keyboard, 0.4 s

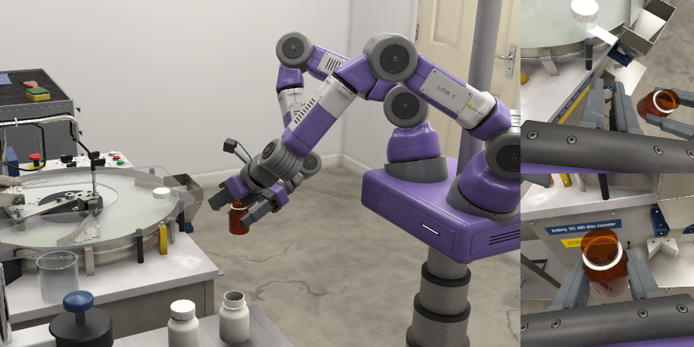R -41 657 1489, -74 46 -49, -55 0 84, 47. L -89 574 1392, -62 62 48, 61 0 79, 13. Camera 1565, 0 34 94, 100 -1 0

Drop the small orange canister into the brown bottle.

R> x9 L> d30 f1 w67 i1 e3 j1 x2
